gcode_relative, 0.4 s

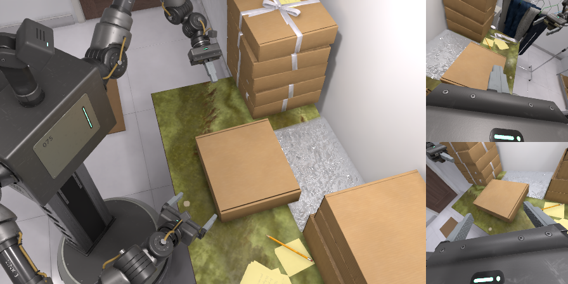R 515 49 354, 1 89 -45, 99 -6 -10, 110. L 315 498 369, 70 -56 -44, -56 -82 13, 0. Camera 844 -375 1491, -29 47 -83, 86 50 -2

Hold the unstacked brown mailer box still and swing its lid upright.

T1 G91 G1 X5.6 Y7.2 Z-12.7 A-1.1 B0.3 C-2.0 S110.0
T2 G91 G1 X-2.5 Y1.7 Z-20.0 A1.1 B0.5 C-0.5 S0.4
